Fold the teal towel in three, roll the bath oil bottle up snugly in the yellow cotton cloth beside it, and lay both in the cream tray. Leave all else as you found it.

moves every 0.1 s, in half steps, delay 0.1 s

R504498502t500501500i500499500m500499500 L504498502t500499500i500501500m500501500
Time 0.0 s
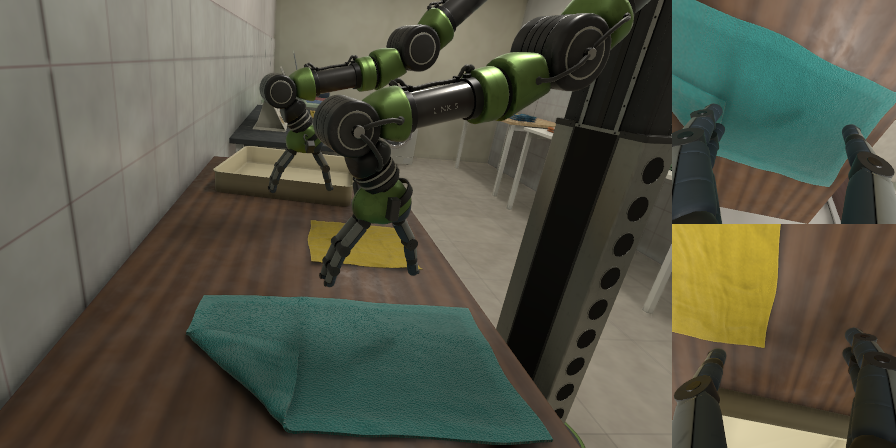C522 R488571500500600500405500468126t500425646i512574647m488574647e549485521 L524571396500600500595500532126t500575645i512426647m488426647e585485416

R504498496498496502500t500509500i500491500m500491500 L500496504500504502500t500491500i500509500m500509500
R506498490494490502500t500512500i500488500m500488500 L494496510500510506500t500488500i500512500m500512500
R509500478486480507500t500511500i500489500m500489500 L483494519503522514500t500489500i500511500m500511500
R513500465480468511500t500510499i500490499m500490499 L471494531505534520500t500489500i500511500m500511500
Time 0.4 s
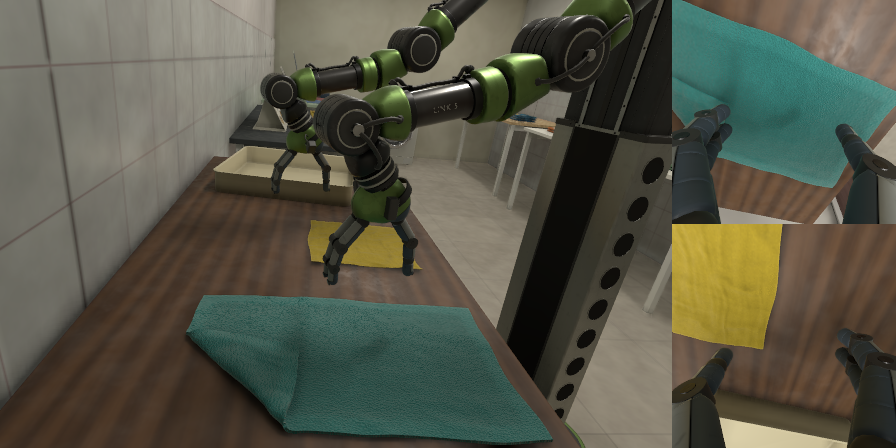C522 R489571498499600497407498463109t500436646i512562647m488562647e551487521 L523571397497600501596503527109t500564646i512437647m488437647e586486418

R516500451473454513500t500511500i500489500m500489500 L460492542505548526500t500489500i500511500m500511500
R520498441469442517500t500511500i500489500m500489500 L448490552507558532500t500489500i500511500m500511500
R523498435467434517500t500512500i500488500m500488500 L446488558505566532500t500489500i500511500m500511500
R529494435467430517500t500511500i500489500m500489500 L447484560505570532500t500489500i500511500m500511500
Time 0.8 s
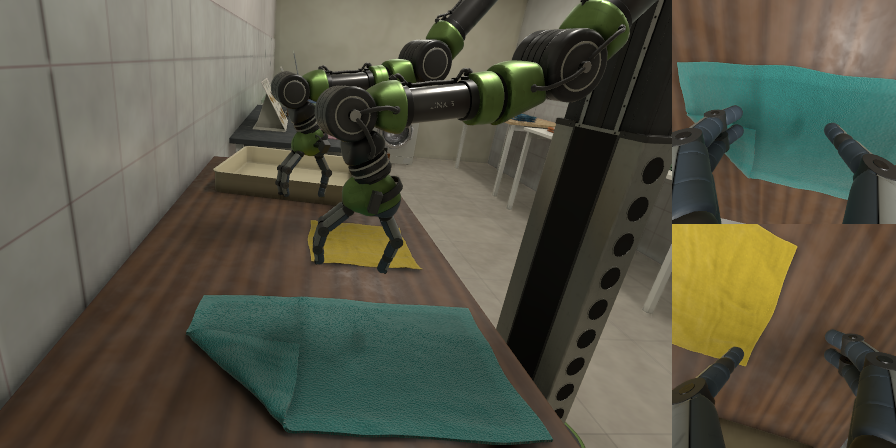C522 R492572487494597475428478434080t500451646i512548647m488548647e560494521 L512569407479597510597522490081t500550646i512452647m488452647e588490423

R533490439469428517500t500511500i500489500m500489500 L453482562503572530500t500489500i500511500m500511500
R540486444473428519500t500511500i500488500m500488500 L459480562501574528500t500489500i500511500m500511500
R546482452475426519500t500512500i500488500m500488500 L465478564497574526500t500489500i500512500m500512500
R552480458479424519500t500512500i500488500m500488500 L471478563495574524500t500488500i500512500m500512500
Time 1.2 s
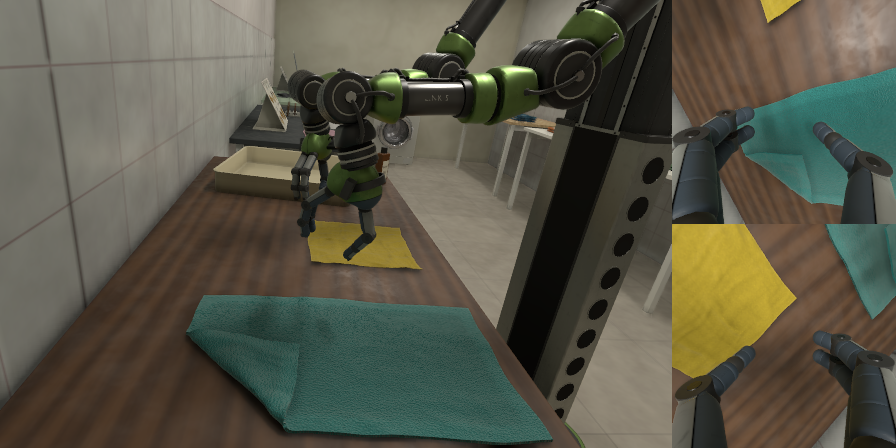C522 R498570477498591459461462416056t500463646i512536647m488536647e570500522 L505567416471594520582535454058t500538646i512463647m488463647e591493428

R557478466481424519500t500512500i500488500m500488500 L477476561493574520500t500488500i500512500m500512500
R559476471485424519500t500513500i500487500m500487500 L482474559493576518500t500487500i500513500m500513500
R561474479489424520500t500513500i500487500m500487500 L486472557489576516500t500487500i500513500m500513500
R563474485491422520500t500504499i500498499m500498499 L490474554487576517500t500488500i500512500m500512500
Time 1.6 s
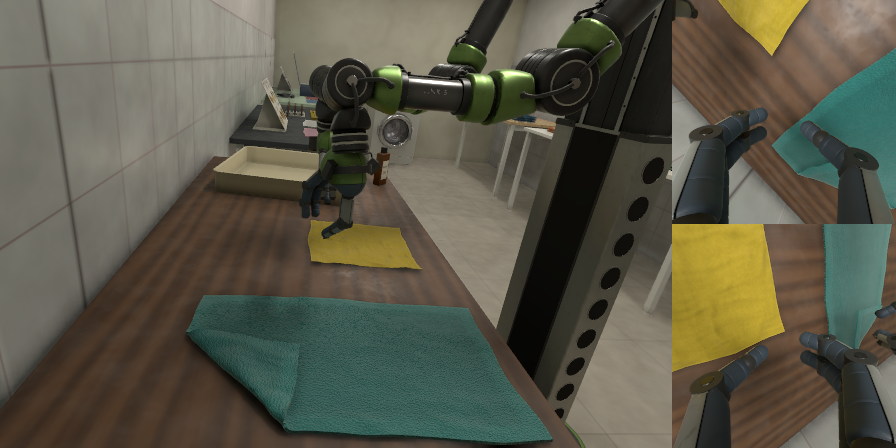C522 R508565472509587452507451413027t500478646i512521647m488521647e580505525 L501562427472591529548540422028t500523646i512478647m488478647e594496433

R564472493495422522500t500509497i500493498m500493498 L494474550483574515500t500491497i500507498m500507498
R564470501497422522500t500505500i500495500m500495500 L498472548481574513500t500496499i500504499m500504499
R562468509501424522500t500508498i500494499m500494499 L502470544476572511500t500492497i500506498m500506498
R561468515503424524500t500515494i500488496m500488496 L504470540474572511500t500486494i500511496m500511496
